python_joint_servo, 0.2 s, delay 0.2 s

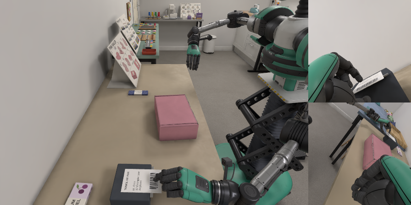R joints 93 80 -96 111 131 -60 -73, 407 -222 140, 0 18 -98, 3 98 18, 0, tips 15 41 124, 21 51 126, 4 50 125, -13 51 122, -28 53 110. L joints 23 22 33 64 104 -46 -88, 612 502 78, 81 -17 -56, -56 0 -83, 17, tips 15 -24 125, 15 -69 125, 6 -44 74, -10 -40 66, -22 -39 60. Torso joints 241. Base. Camera 624 813 560, 2 -84 -55, -100 -3 0
right.servo_j([1.623, 1.391, -1.678, 1.933, 2.287, -1.042, -1.276])
right.gripper.move(0.000)
right.move_thumb(0.015, 0.041, 0.124)
right.move_index(0.021, 0.051, 0.126)
right.move_middle(0.004, 0.050, 0.125)
right.move_ring(-0.013, 0.051, 0.122)
right.move_little(-0.028, 0.053, 0.110)
left.servo_j([0.399, 0.382, 0.574, 1.125, 1.809, -0.804, -1.531])
left.gripper.move(0.017)
left.move_thumb(0.015, -0.024, 0.125)
left.move_index(0.015, -0.069, 0.125)
left.move_middle(0.006, -0.044, 0.074)
left.move_ring(-0.010, -0.040, 0.066)
left.move_little(-0.022, -0.039, 0.060)
torso.move(0.241)
base.move(0.000, 0.000, 0.000)

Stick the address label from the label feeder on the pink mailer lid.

right.servo_j([1.623, 1.391, -1.678, 1.932, 2.288, -1.042, -1.276])
right.move_thumb(0.015, 0.043, 0.123)
right.move_index(0.021, 0.048, 0.125)
right.move_ring(-0.013, 0.051, 0.121)
right.move_little(-0.028, 0.054, 0.110)
left.servo_j([0.408, 0.380, 0.569, 1.119, 1.803, -0.797, -1.532])
left.move_thumb(0.015, -0.024, 0.124)
left.move_little(-0.021, -0.039, 0.060)
